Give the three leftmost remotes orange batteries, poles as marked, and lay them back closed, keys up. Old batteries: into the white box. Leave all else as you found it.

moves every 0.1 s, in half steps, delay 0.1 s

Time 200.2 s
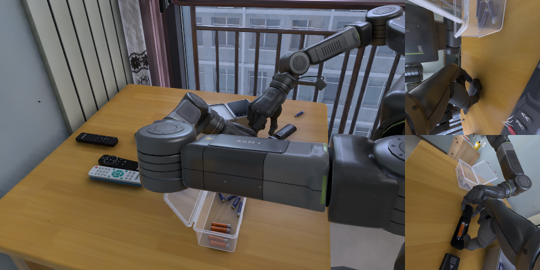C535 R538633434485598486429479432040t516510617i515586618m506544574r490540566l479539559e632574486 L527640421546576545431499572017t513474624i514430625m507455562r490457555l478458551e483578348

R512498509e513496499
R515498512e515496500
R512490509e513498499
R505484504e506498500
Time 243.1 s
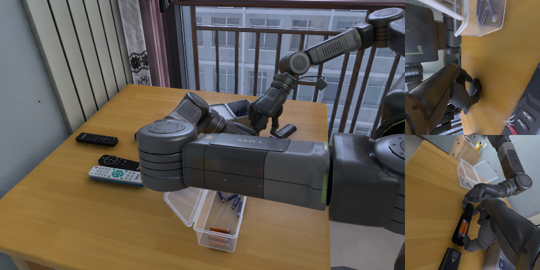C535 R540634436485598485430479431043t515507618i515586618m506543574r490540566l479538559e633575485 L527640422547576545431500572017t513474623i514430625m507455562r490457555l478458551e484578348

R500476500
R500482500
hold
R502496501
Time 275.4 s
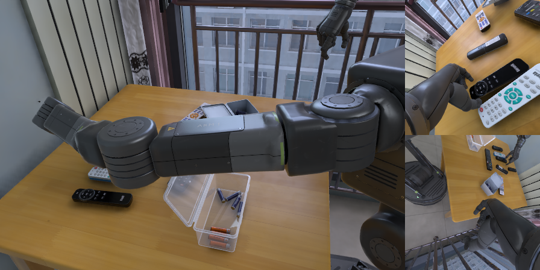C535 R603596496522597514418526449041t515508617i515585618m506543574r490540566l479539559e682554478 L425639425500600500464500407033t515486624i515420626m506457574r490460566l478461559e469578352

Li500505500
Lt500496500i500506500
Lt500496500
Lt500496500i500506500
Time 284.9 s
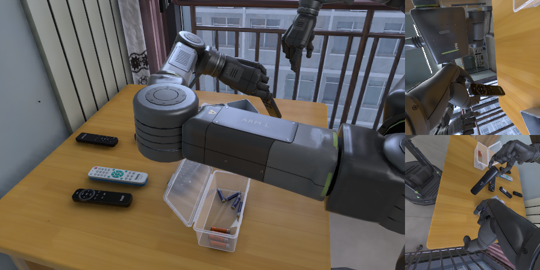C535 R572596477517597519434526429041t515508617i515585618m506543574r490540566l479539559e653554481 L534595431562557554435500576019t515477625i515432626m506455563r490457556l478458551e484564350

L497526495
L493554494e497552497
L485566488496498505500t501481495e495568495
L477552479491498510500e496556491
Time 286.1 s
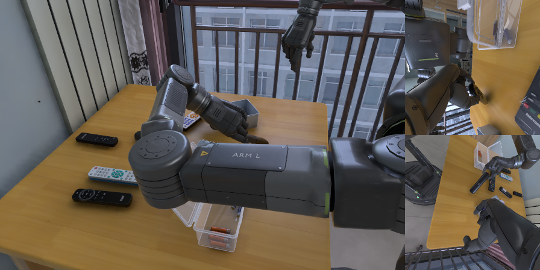C535 R572596477517597519434526429041t515508617i515585618m506543574r490540566l479539559e653554481 L518623418548576543434500575019t514477624i515431626m506455563r490457556l478458551e482582342

L489554487e502518494
L494544492
L497536495
L499530496t503481496
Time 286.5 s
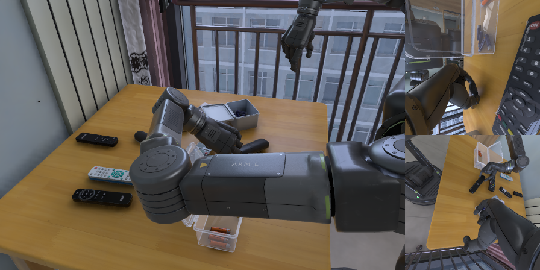C535 R572596477517597519435526429041t515508617i515585618m506543574r490540566l479539559e653554481 L515635415548576543434500575019t514477624i515431626m506455563r490457556l478458551e483587340

L499518498
hold
L501498498
hold
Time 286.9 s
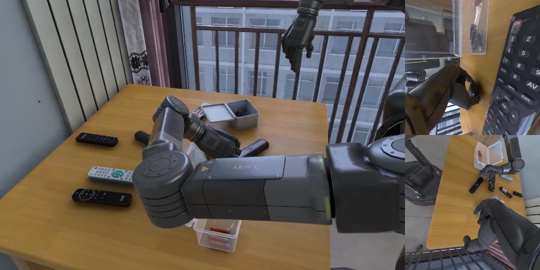C535 R572596477517597519435526429041t515508617i515585618m506543574r490540566l479539559e653554481 L515640415548577543434500575019t515477625i515431626m506455563r490457556l478458551e483589340

hold
hold
hold
L499498498
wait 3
Le499488504
Le496472507
L501496498500500500500e495460509
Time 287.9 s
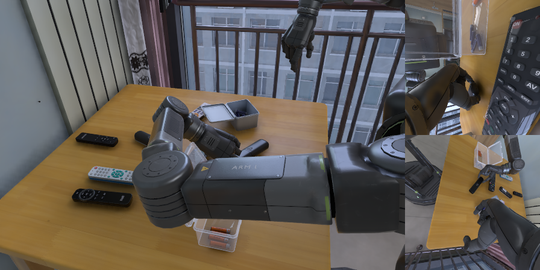C535 R572596477517597519434526429041t515508617i515585618m506543574r490540566l479539559e653554481 L515640414548576543434500575019t515477625i515431626m506455563r490457556l478458551e483588340

Le495458511
L501498498e496458514
Le499464512
hold
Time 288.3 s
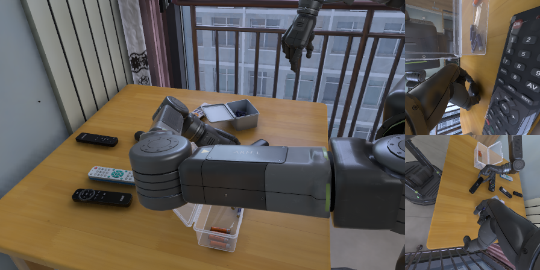C535 R572596477518597519435526429041t515508617i515585618m506543574r490540566l479539559e653555481 L515640414548577542434500575019t515477625i515431626m506455563r490457556l478458551e482580342

hold
hold
hold
R482514474500524506500t500503497i500497496 Lt501486497i501514497
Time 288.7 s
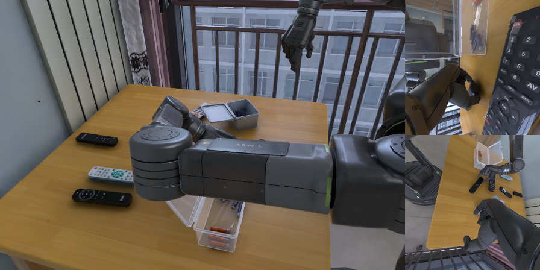C535 R572596477517597519435526429041t515508617i515585618m506543574r490540566l479539559e653554481 L515640414548576543434500575019t515477625i515431626m506455563r490457556l478458551e482577343

R461532452501550511500t500506492i500495492 Lt500495499i500505499
R452542439503562513500 Lt500501500i500499500
R450542439502564515500t501504493i501497494 Lt500501500i501499500
R450542439504564516500t501505500i501494499m500500499r500500499e481492503 Lt500502500i501499500
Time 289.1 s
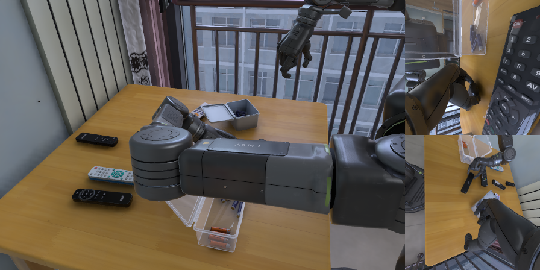C535 R566602469517597515416522450033t515513610i515580611m506543574r490540566l479539559e653555481 L515640414548576542434500575020t515478625i515430626m506455563r490457556l478458551e482577343

R451544437506564514500t501501499i501499498m500500501r500501500e461482506 Lt500502500i500498500
R453542437509564513500t500500499i500500499 L507498504t500505500i500495500m500501502r500501501l500501501
R453542437509564513500m500500501 L512498508t500505500i500494500m500501505r500500503l500500503
R450542439509564511500 L517498513m500502507r500502506l500501503e505512512
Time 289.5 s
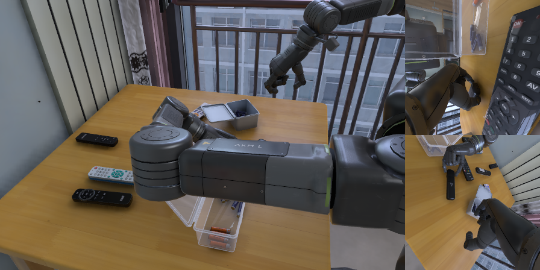C535 R556611457514598513401515492029t516516608i516578608m506543574r490541566l479539559e646553482 L515640415548577543434500575025t515481625i515427626m506455563r490457557l478459551e482577343

R450542439511564511500 L517498513t501494499i500505499m500501509r500502508l501502507e505516512
R449542438514564510500r500499500 Ll501502506e504512507
R449542438514566508500 Li500506500
R450542439515566506500 Lt500496500i500504500
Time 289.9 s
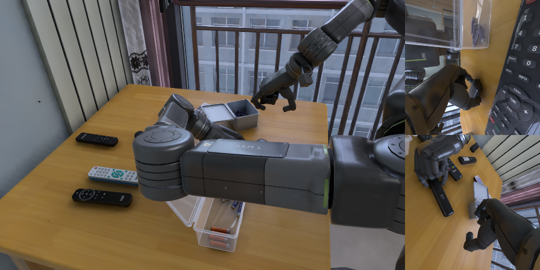C535 R546621445513598514407507537030t516515607i516578608m506543575r490541566l479539559e620551480 L518640417548577542434500575022t515479624i515428625m506457573r490460565l478461558e483580345

R452544441513562506500 Lt500495499i500506499
R465548455510546503500 L502498499t502479495i503521494m500499498r500500498l501500498
R481550472506530502500 Lt503465487i505534486m500500497r500500497
R493536488504514501500 Lt504461484i506537483m500500497l501500497
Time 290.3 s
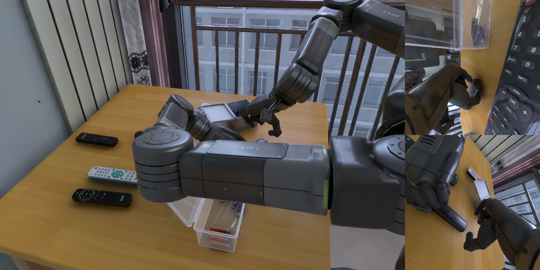C535 R536630434517597517430500571030t516515607i516578608m506543575r490540566l479539559e590557469 L518640417548576543434500575018t515477624i515430625m506457573r490460565l479461559e483580345

Lt504460483i505538482m500500497r500500497
L502502499m500500497r500500497l501499497
L502506499m500500497e502516501
L502510501m500500497r500499497l500500498e504522501
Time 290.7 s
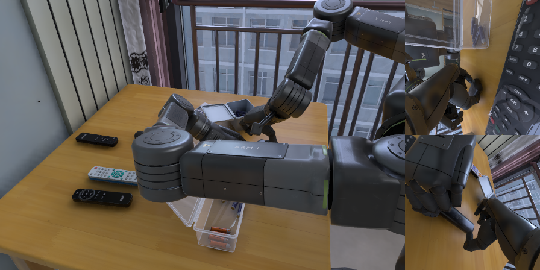C535 R535635432517597517434498575030t516515607i516578608m506543575r490540566l479539559e585561466 L518640417548576543434500575016t515475624i516431625m506456569r490460561l479461556e483580345

L502512501t506461483m500500497l500500498e504522501
Le503516503
Lm500500497r500499497l500499498
hold
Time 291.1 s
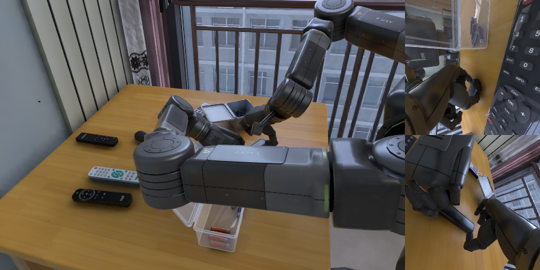C535 R535635432517597517434498575030t516515607i516578608m506543575r490540566l479539559e585561466 L518640417549576543434500575016t514475624i515431625m506457566r490459559l479460553e483583344

hold
R502498501 Lm500499499r500499499l500499499
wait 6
R503498503
hold
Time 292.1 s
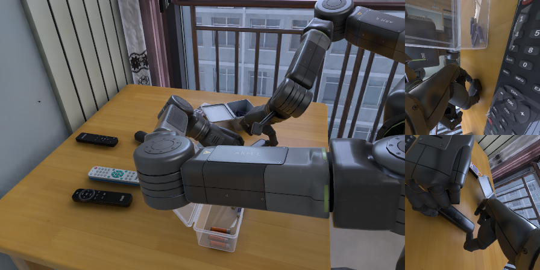C535 R535635432517597517434498575030t516515607i516578608m506543575r490540566l479539559e586561466 L518640417549576543434500575017t514475624i515431625m506456563r490457556l478458551e483583344

hold
hold
R490508491500498500500
R480518484500496500500e478508483
R475524479500496500500e472512480
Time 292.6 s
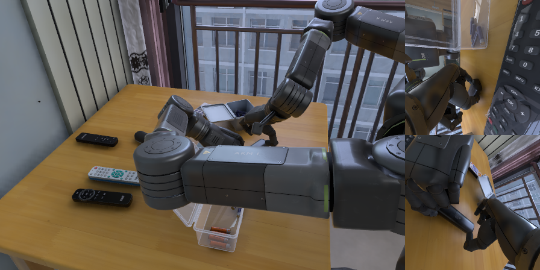C535 R535635432517597517434498575030t516515607i516578608m506543575r490540566l479539559e585562466 L518640417549576543434500575017t514475624i515431625m506456563r490457556l478458551e483583344

R478522482500496500500e476514481 Lt508461483m500499500
R487524488e483518487
R495522495
R500514500
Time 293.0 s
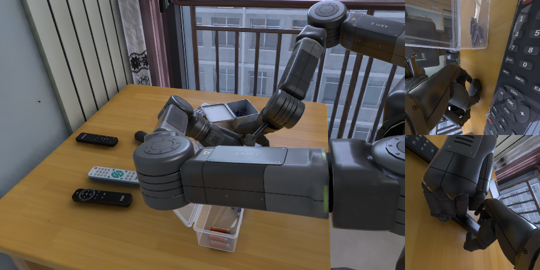C535 R530641428517597518432499573030t516515607i516578608m506543575r490540566l479539559e580564462 L518640417549576543434500575017t514475624i515431625m506455563r490457556l478458551e483583344

hold
hold
Rt500502499i500497500
Rt501504499i501495500
Rt501504499i501495500
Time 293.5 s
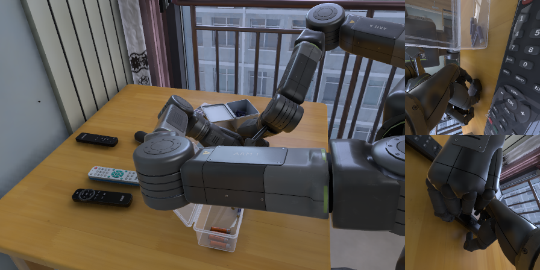C535 R530643428517597518432499573029t516516607i516577608m506543575r490540566l479539559e580566462 L518640417549576543434500575017t514475624i515431625m506455563r490457556l478458551e483583344

Rt501505500i501495500
Ri500495500
Rt500503500i500495500
Rt499497500i500495500
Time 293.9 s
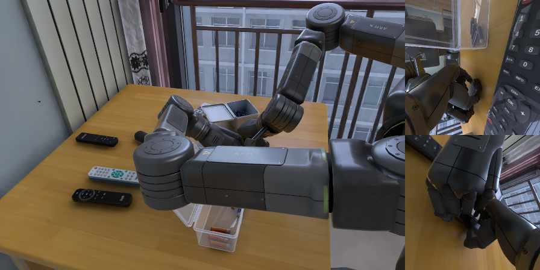C535 R530643428517597518432499573020t517521607i517570608m506543575r490540566l479539559e580566462 L518640417549576543434500575017t514475624i515431625m506455563r490457556l478458551e483583344

Rt499499499i500498499m500500499
R502500501t500503499i501496498m500500497r500501498l500500498
Rt501507499i501494497r500500497l501500497
Rm500500497r500500497
Rt501508498i502491497m500500497r500500497l501501497
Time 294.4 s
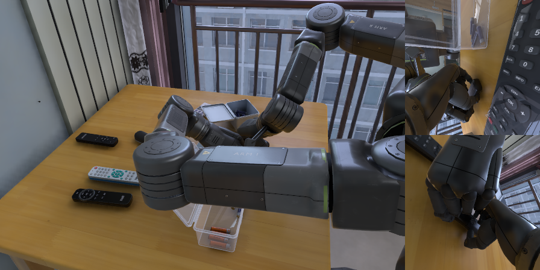C535 R530643428517597518432499573020t516521606i517569608m506543572r490540564l479539558e580566462 L518640417549576543434500575017t514475624i515431625m506455563r490457556l478458551e483583344

Rm500500497r500500497
Rm500500497r500500497l500500498
Rm500500497r500500497l500500498
hold
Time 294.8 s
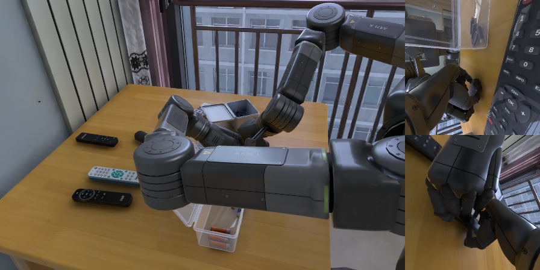C535 R530642428517597518432499573019t517522607i518569608m507543569r490540561l479540555e580566462 L518640417549576543434500575017t514475624i515431625m506455563r490457556l478458551e483583344

R502496501m500500497r500501497l500501498 L502514501
R502492501 L502518501
R500488500 L504520501
R500484500t500507497m500501498r499501499l500501499 Lt505461483
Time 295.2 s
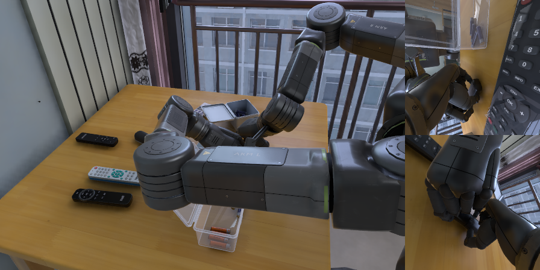C535 R530642428517597518432499573019t517522607i518569608m507544565r490541558l479541552e580565462 L518640417549576543434500575017t514475624i515431625m506455563r490457556l478458551e483583344

R500482500
R501480502
R501480502m500501499r500501499
R499478502
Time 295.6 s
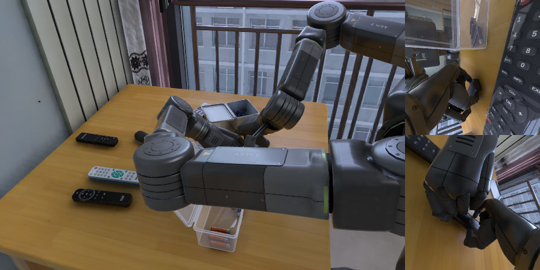C535 R530640428517597518432499573020t518522608i518568609m507545563r490542557l478542551e580564462 L518640417549576543434500575017t512474623i514430625m506455563r490457556l478458551e483583344

R499478502
R502484501
R502490501
hold
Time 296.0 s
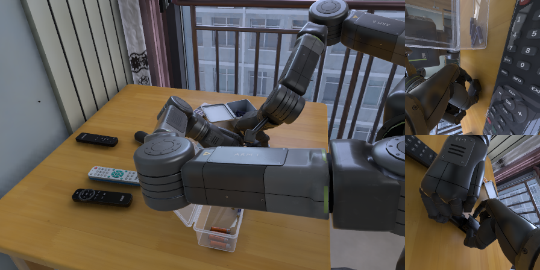C535 R530636428517597518432498573020t518522607i518569609m507545563r490542556l478542551e581562463 L518641417549576543434501575017t512474623i514430625m506455563r490457556l478458551e483584344

hold
hold
hold
R524500519 L506514500e502518499
R545500539 L504510499e503520497
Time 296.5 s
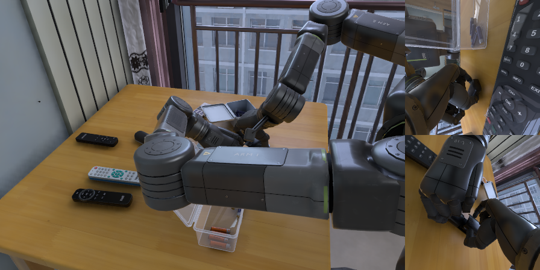C535 R531636429517597518432499573020t517522607i518569609m507545563r490542556l478542551e582562464 L518641417549576542434501575017t512474623i514430625m506455563r490457556l478458551e483584344

R557500551 L504508499
R555500548e558488539
R550506545e553492533
R543512539e546498527
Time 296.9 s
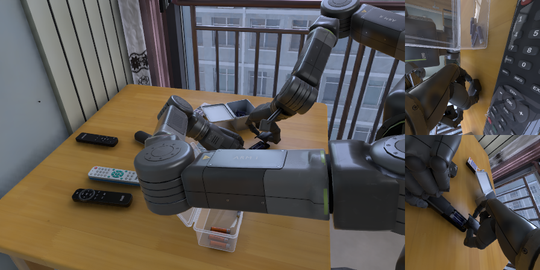C535 R541636438517597518432499573020t517522607i518569609m507545563r490542556l478542551e591561470 L518640417549576543434500575017t512474623i515430625m506455563r490457556l478458551e484585344

R533524530 L504510499
R522532518
R512532509
R505524504
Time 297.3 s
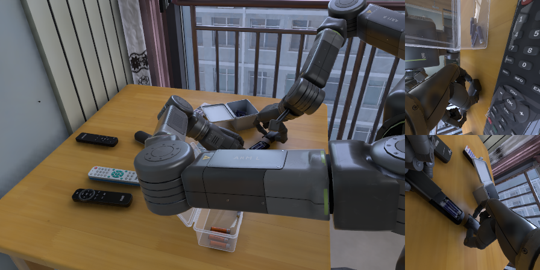C535 R546642444517597518432499573020t517522607i518569609m507545563r490542556l478542551e598562475 L518640417549576543434500575017t512474624i515430625m506455563r490457556l478458551e483585344

R500512500
R501504498t499505498i500493497
Rt500502499i500497499
Rt500499500i500500501
Rt500498500i500501500
Rt500497500i500502500
Rt500497500i500504500
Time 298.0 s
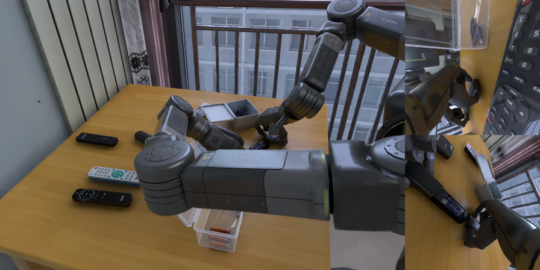C535 R546644444517597518432498573021t517521607i518569608m507545563r490542556l478542551e598564475 L518640417549576543434500575017t512474624i515430625m506455563r490457556l478458551e483585344

Rt499494501i499509501m500499502r500499501l500499501
Rt499493501i499510500m500499505r500497503l500500503
Rt499494501i499509500m500500506r500499506l500499503
Rt499495501i499506500m500500506r500499505l501497504
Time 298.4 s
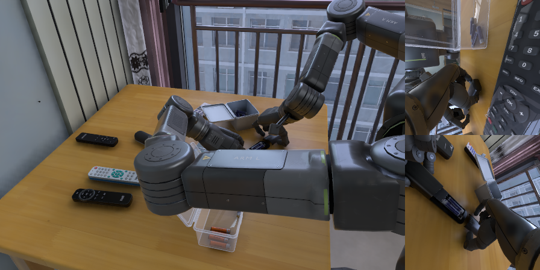C535 R546644444517597518432498573030t516516607i517578608m507544566r490540558l478541553e598564475 L518640417549576543434500575017t512474624i515430625m506455563r490457556l478458551e483585344

Ri499499500m500500506l501498504
Rt500497500m500499505r500500502l501499504
Ri500497500r500500502
Ri500498500r500500502
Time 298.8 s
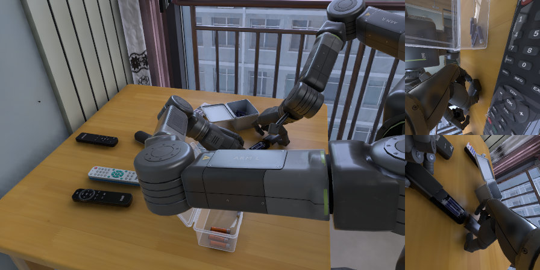C535 R546644444517597518432499573032t515514608i516578608m506544574r490540564l479539558e598564475 L518640417549576543434500575017t512474624i515430625m506455563r490457556l478458551e483585344

Rr500500502l500500501
Rt501499500l500500501
R503490497500498500500r500500501
R503468497500496500500
R497452495498484501500t500494508i499506507
R492450492492466500500t499494510i499508510e540458513
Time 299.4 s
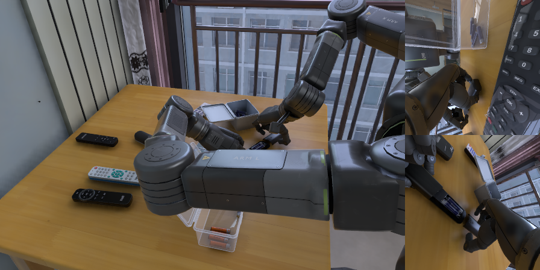C535 R546641444517597518431499572032t516513608i516577608m506544574r490540566l479539559e599563475 L518640417549576543434500575017t512474624i515430625m506455563r490457556l478458551e483585344

R489454487486450496500t499497507e553458517
R488458484485442494500t499499503e558462516
R486462484484438491500
R486466484484436491500
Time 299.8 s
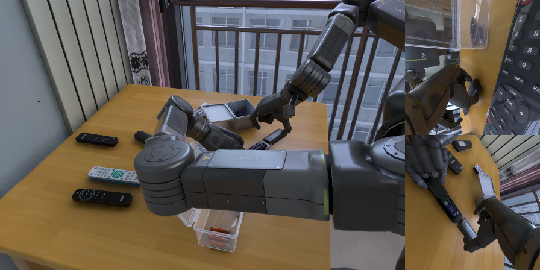C535 R544631441514598514410507542041t515508617i515585618m506544574r490540566l479539559e611553479 L518640417549576543434500575017t512474624i515430625m506455563r490457556l478458551e484585344

R486474482486436490500
R484480481489436489500
R484490481489438487500
R484498483491438487500e492496498
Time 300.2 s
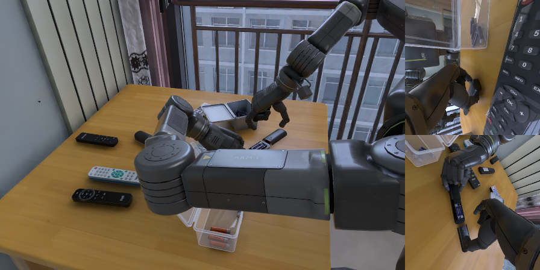C535 R541627437516598512401515503041t515508618i515585618m506544574r490540566l479539559e616551479 L518640417549576543434500575017t512474624i515430625m506455563r490457556l478458551e484585344

R484506481494438486500
R484510481496438484500
R485514479496440484500
R487518480498440485500
